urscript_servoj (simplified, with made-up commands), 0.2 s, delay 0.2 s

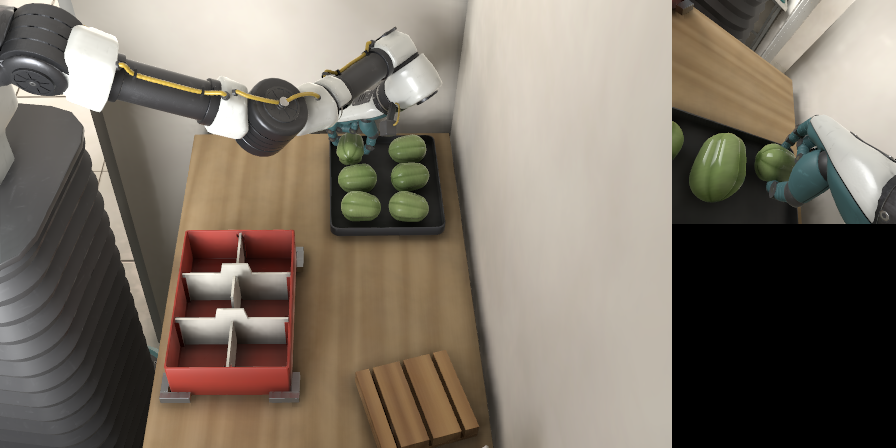R joints 16 60 53 97 -96 -111, 331 -571 48, 11 6 -99, 19 98 8, 29, tips 15 15 124, 15 76 125, 6 44 67, -10 40 59, -21 39 54. Torso joints 426. Base. Camera -849 -698 1140, 66 9 -74, 13 -99 0
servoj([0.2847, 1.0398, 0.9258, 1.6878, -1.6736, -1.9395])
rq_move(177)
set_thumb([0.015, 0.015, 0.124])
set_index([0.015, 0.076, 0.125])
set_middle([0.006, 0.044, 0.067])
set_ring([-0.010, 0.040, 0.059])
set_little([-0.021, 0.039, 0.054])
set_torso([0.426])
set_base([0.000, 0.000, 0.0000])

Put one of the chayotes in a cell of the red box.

servoj([0.0799, 1.2352, 1.2093, 1.9205, -1.5788, -1.7950])
rq_move(217)
set_thumb([0.015, 0.029, 0.122])
set_index([0.017, 0.062, 0.123])
set_middle([0.006, 0.044, 0.063])
set_ring([-0.010, 0.041, 0.057])
set_little([-0.021, 0.040, 0.051])
set_base([0.000, 0.000, 0.0001])
